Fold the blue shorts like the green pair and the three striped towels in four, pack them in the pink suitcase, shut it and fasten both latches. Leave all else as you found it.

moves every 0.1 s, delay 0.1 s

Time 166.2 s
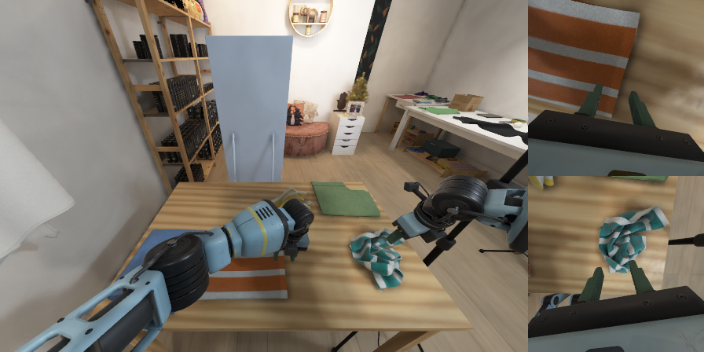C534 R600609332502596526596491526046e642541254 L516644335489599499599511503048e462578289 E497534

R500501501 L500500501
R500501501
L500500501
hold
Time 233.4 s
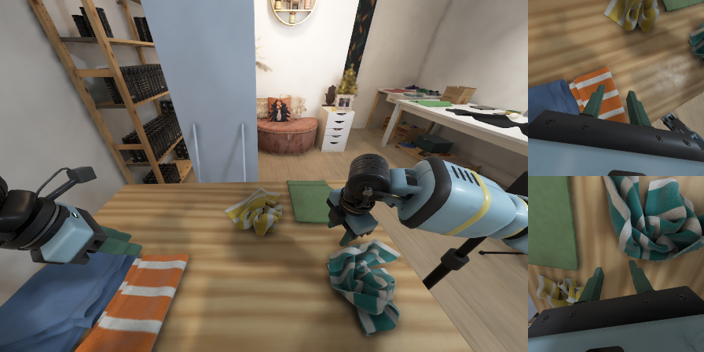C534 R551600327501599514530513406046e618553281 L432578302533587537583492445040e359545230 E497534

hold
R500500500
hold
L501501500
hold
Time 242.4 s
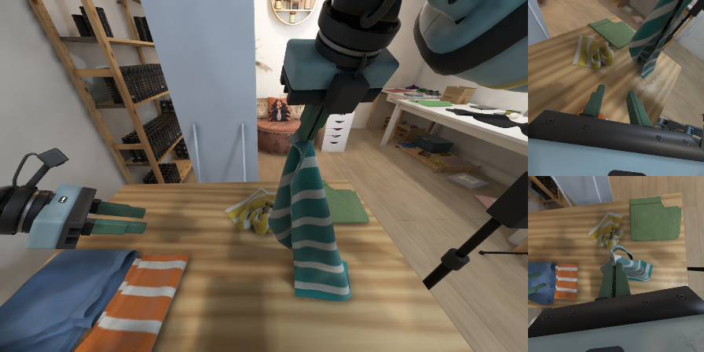C534 R516523319490588547597498524003e591507286 L439565308572557540555490417040e357546224 E497534

R485475500507487493500 L503495501503504497500
R485475499507487493500 L503496501502503497500
R484476499507487493500 L502496502502503497500
R484477499507487493500 L502495502503504497500
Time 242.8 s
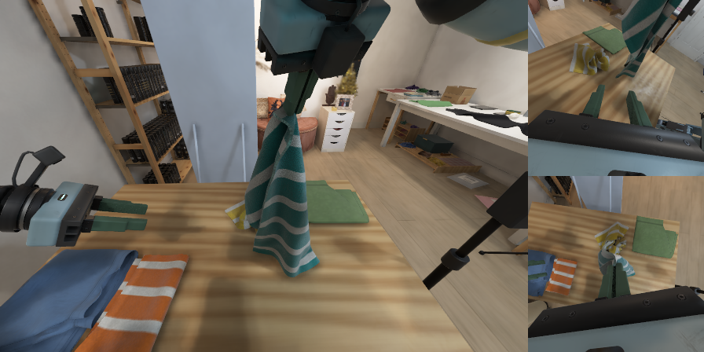C534 R510513318488584552591487540003e585502285 L440563309576553539550492414040e357547224 E497534

R483477500507487492500 L503495501503504497500
R484477500506488492500 L503496501503503496500
R487481499505488492500 L502496502503503496500
R491487499505488492500 L502495502503503497500
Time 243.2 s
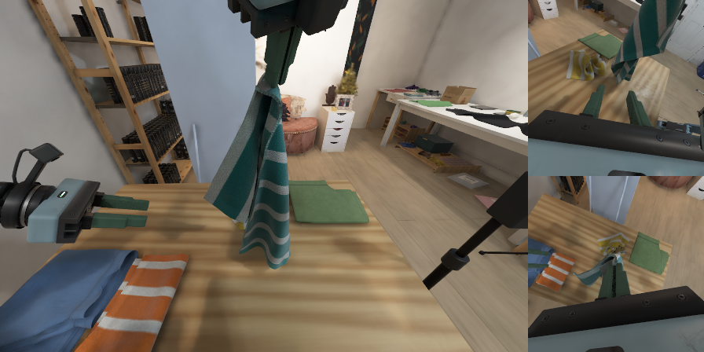C534 R503504318487581558579473555003e578497283 L441561309580547537545493411040e357547225 E497534

R495494500504488491500 L503495501503504497500
R499498501503488491500 L503496501503504497500
R500499500502488491500 L502496502503503497500
R500500500502488491500 L502495502503503497500
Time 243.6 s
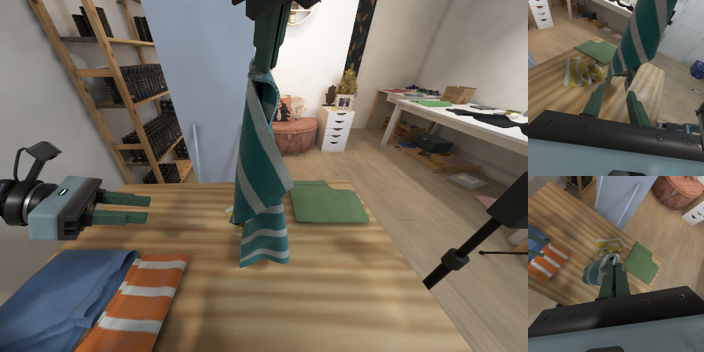C534 R500500318487579560564461566003e575495282 L442559310584542535540495409040e358548226 E497534

R500500500502488491500 L502495501502504497500
R501500500502488491500 L502496501502504497500
R501500500502488491500 L502496501503503497500
R500500500502488490500 L503496501503503496500
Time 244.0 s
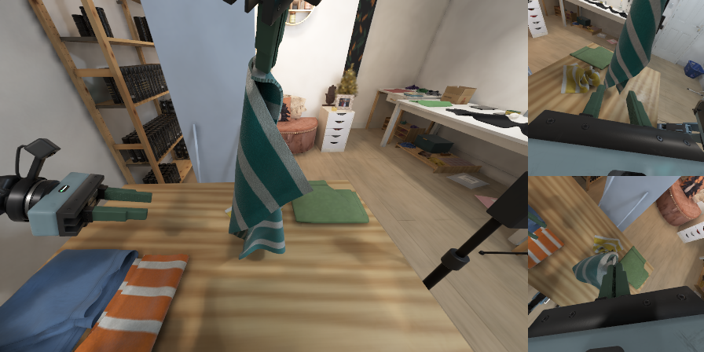C534 R500500318486579560546451574003e576495282 L443557311587537532535497407040e358549227 E497534

R500500500502488490500 L502495501503503496500
R500500500502489491500 L502495501503503497500
R500500500501493495500 L501497501
hold
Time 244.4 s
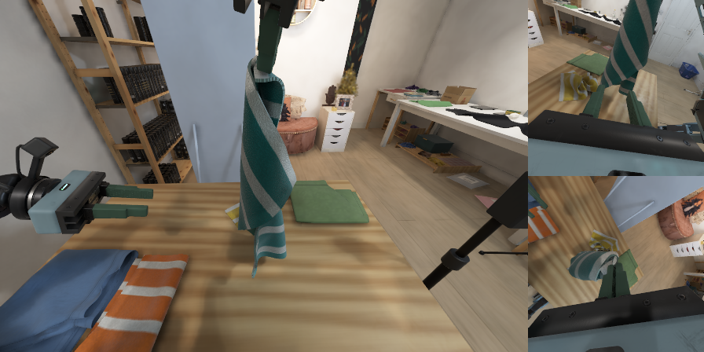C534 R500500318487579560525444579003e576495282 L444555311590531530531500405040e359550229 E497534

hold
hold
hold
E503494
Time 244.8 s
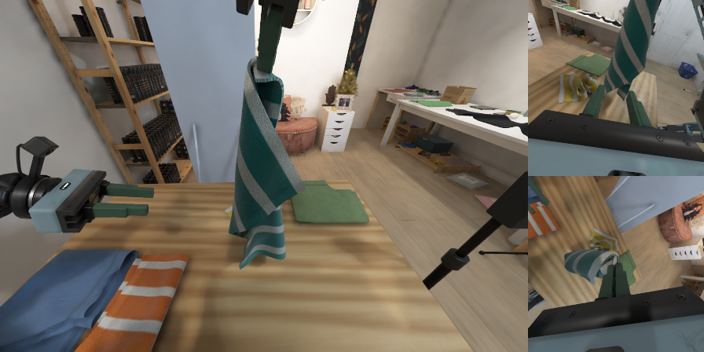C534 R500500318486579560523443579003e576495282 L444555311591531529531500405040e359550229 E497534

E509482
E513474
E511477
hold
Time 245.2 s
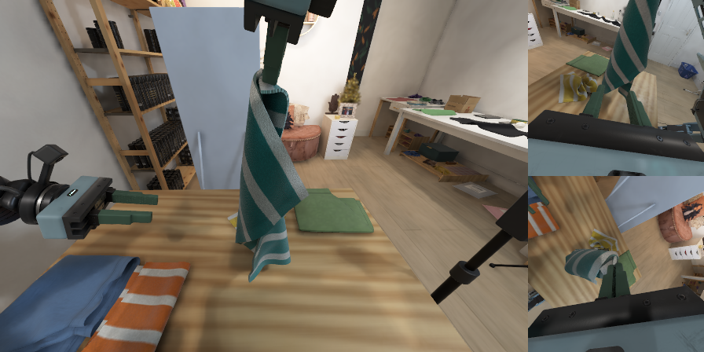C530 R504502317489579560525443578003e578497279 L447557313591531526527500404040e359552233 E499530

hold
hold
hold
hold
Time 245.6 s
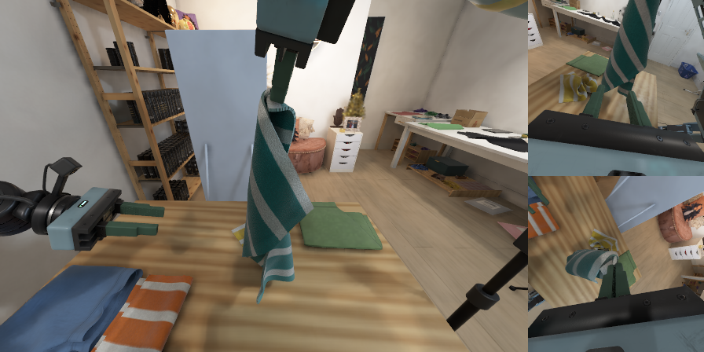C528 R505503317490579561527443578003e578498278 L448558313592531525526500403040e359553235 E500529

hold
hold
hold
hold
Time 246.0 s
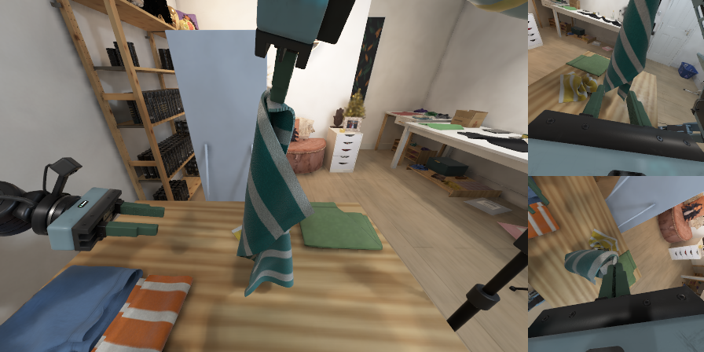C528 R505503317490579561527443578003e578498278 L448558313592531525526500403040e359553235 E500529

hold
hold
hold
hold
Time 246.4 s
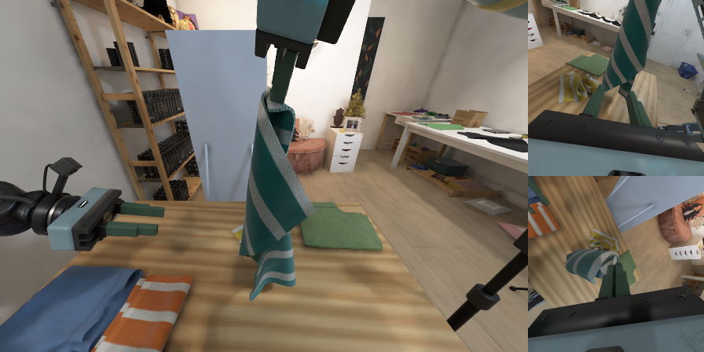C528 R505503317490579561527443578003e578498278 L448558313592531525526500403040e359553235 E500529

hold
hold
hold
hold
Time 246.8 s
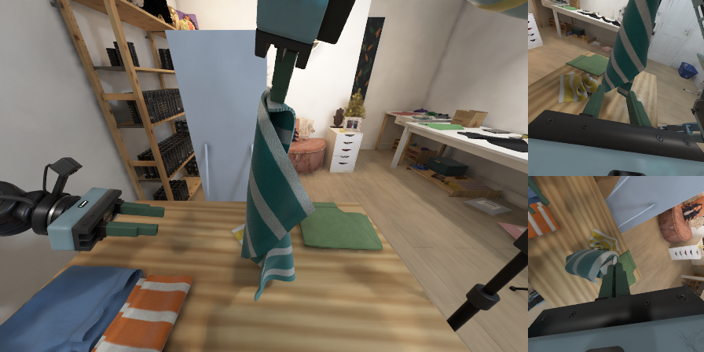C528 R505503317490579561527443578003e578498278 L448558313592531525526500403040e359553235 E500529

hold
hold
hold
hold
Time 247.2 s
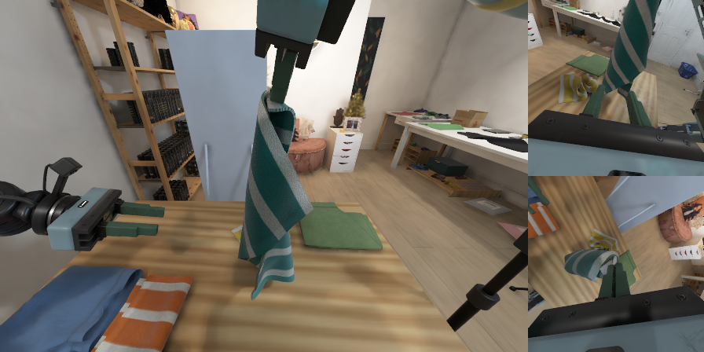C528 R505503317490579561527443578003e578498278 L448558313592531525526500403040e359553235 E500529

hold
hold
hold
hold
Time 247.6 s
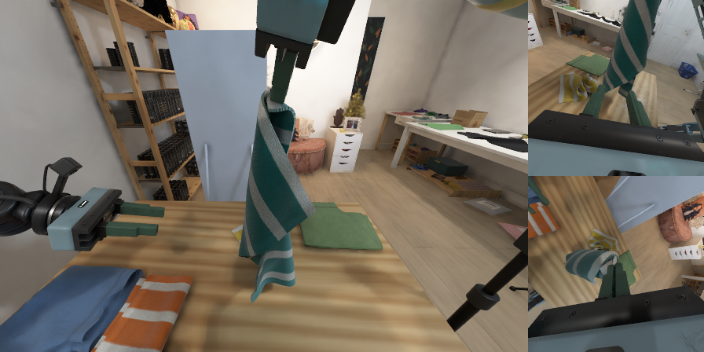C528 R505503317490579561527443578003e578498278 L448558313592531525526500403040e359553235 E500529

hold
hold
hold
hold
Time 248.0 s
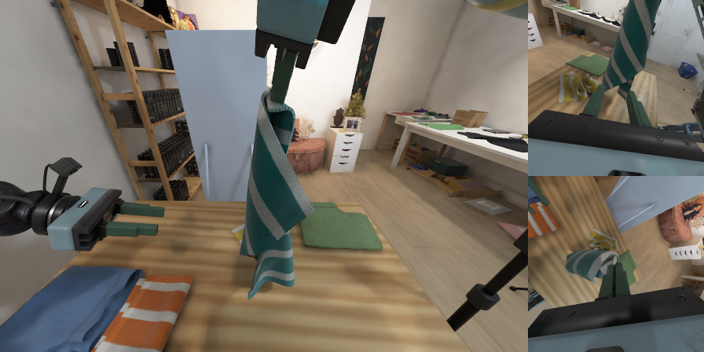C528 R505503317490579561527443578003e578498278 L448558313592531525526500403040e359553235 E500529

hold
hold
hold
hold
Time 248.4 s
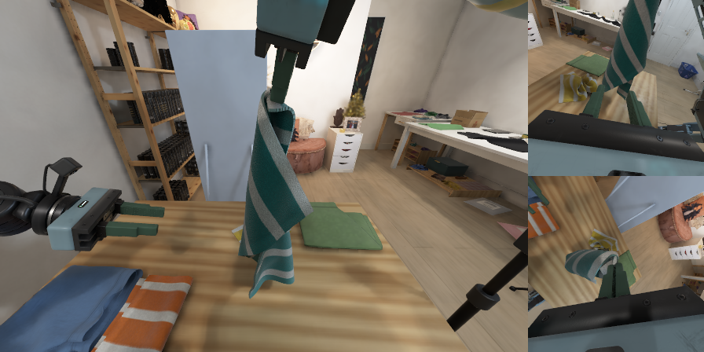C528 R505503317490579561527443578003e578498278 L448558313592531525526500403040e359553235 E500529

hold
hold
R500499500500501501500
R500499500500503502500
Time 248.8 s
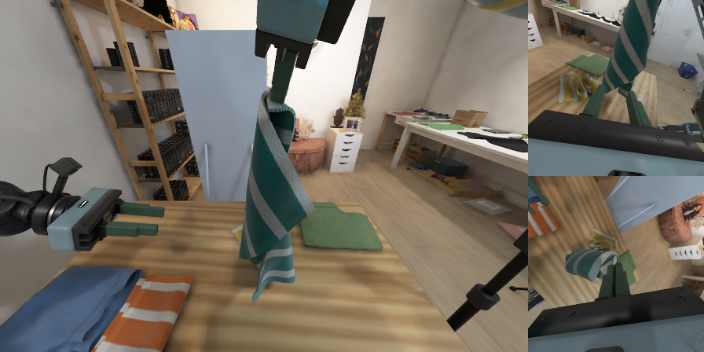C528 R505503317490579561527443578003e578498278 L448558313592531525526500403040e359553235 E500529

R500500499499506505500
R500500499499509507500
R500500500499512510500
R500500500498515512500
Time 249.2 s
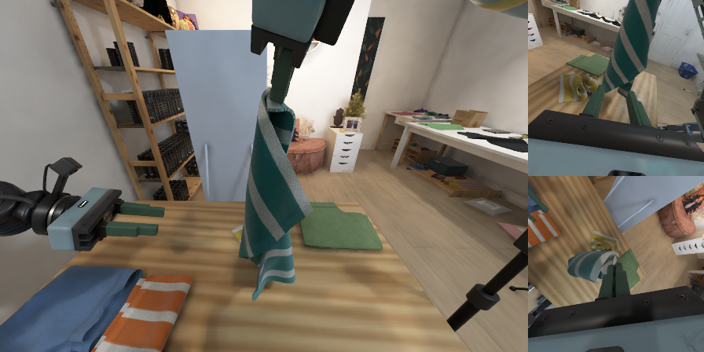C528 R505503317490579561540447575003e579498278 L448558313592531525526500403040e359553235 E500529

R500500500497518514500e501497498
R500500500497521516500
R500499500498523517500
R500500500497524519500
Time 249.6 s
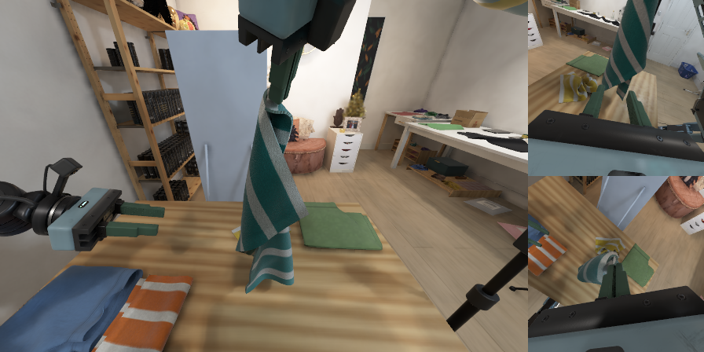C528 R505503317489579560565459564002e579497277 L448558313592531525526500403040e359553235 E500529

R500500500497525520500
R500500501497527521500
R500500500497528521500
R500500500497528522500
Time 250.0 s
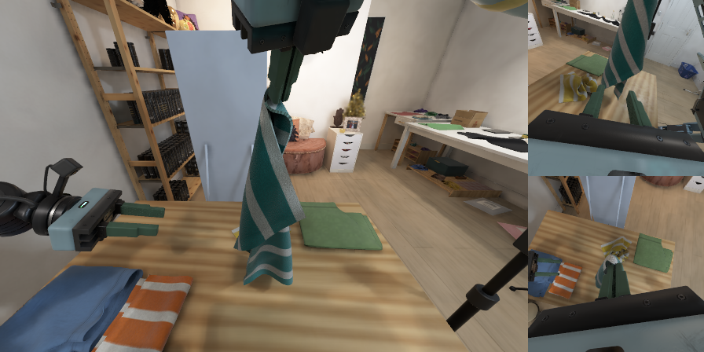C528 R505503317490579561592485536002e579497277 L448558313592531525526500403040e359553235 E500529

R500500500497529523500
R500500500496529523500
R500499500496529523500
R500499500496529523500
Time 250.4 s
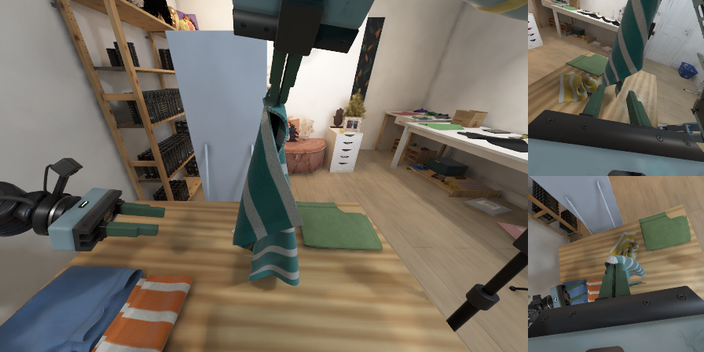C528 R505503317490579561597521489002e578498278 L448558313592531525526500403040e359553235 E500529

R500500500497528522500
R500500500497527521500
R500500500497526520500
R500500499497525519500
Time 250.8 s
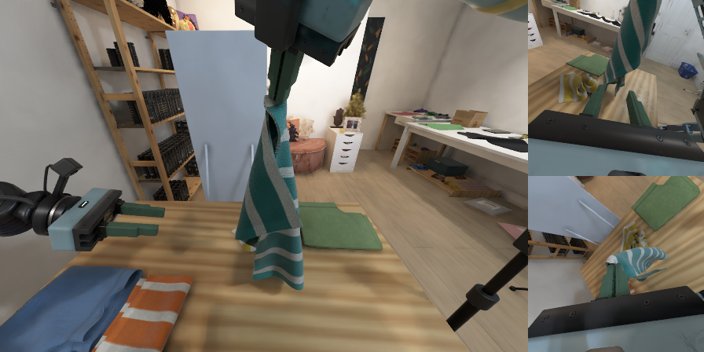C528 R505503317490579561577545455002e578498278 L448558313592531525526500403040e359553235 E500529

R500500499497523518500e501498498
R500500500497522517500
R500499500498519515500
R500500500498517513500
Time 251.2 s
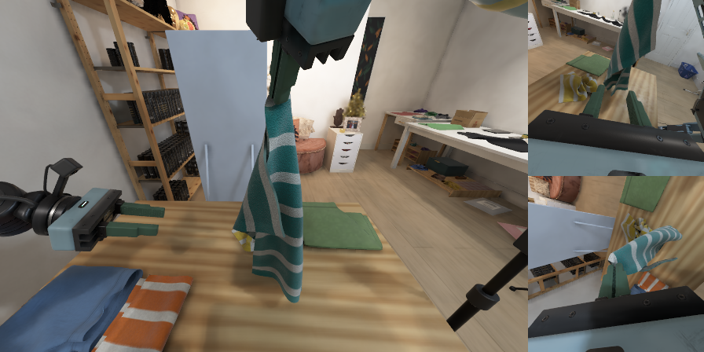C528 R505503317490579561539559429002e578497277 L448558313592531525526500403040e359553235 E500529

R500500500498514511500
R500500500499511509500
R500500500499508506500
R500500500499505504500
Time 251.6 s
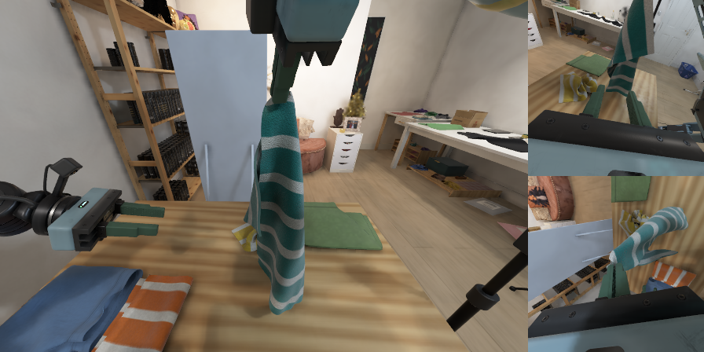C528 R505503317490579561516562423002e578497277 L448558313592531525526500403040e359553235 E500529

hold
hold
hold
hold
